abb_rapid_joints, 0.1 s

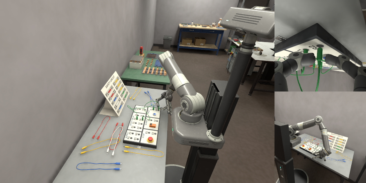R joints 57 60 -35 104 -89 -95 -58, 240 -388 918, 48 49 -73, -72 69 -1, 18, tips 0 -22 157, 30 125 157, 0 19 160, -30 125 157. Torso joints 874. Base. Camera 303 886 1844, 10 -85 -51, -99 -13 2
MoveAbsJ [56.6,60.1,-35.0,103.6,-89.5,-94.8,-58.1], vmax, fine, tool0;
g_MoveTo 17.6;
Set_thumb [0.0,-21.8,157.4];
Set_index [30.3,124.8,156.5];
Set_middle [0.0,19.1,160.3];
Set_ring [-30.3,125.2,156.5];
Set_torso [874.2];
Set_base [0.0,0.0,0.0];

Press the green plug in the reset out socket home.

MoveAbsJ [49.6,57.1,-39.7,108.7,-90.7,-87.3,-61.0], vmax, fine, tool0;
g_MoveTo 17.7;
Set_thumb [0.0,-21.8,157.6];
Set_index [30.3,124.7,156.7];
Set_middle [0.0,20.1,160.6];
Set_ring [-30.3,125.3,156.4];
